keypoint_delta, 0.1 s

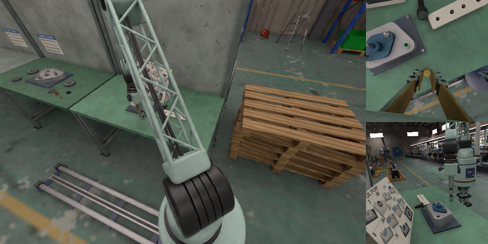R -314 783 825, 0 100 0, 59 0 -81, 23. Base. Camera 859, 0 72 70, 100 0 0

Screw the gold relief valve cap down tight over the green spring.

R503458517509500478491500522 B500500500
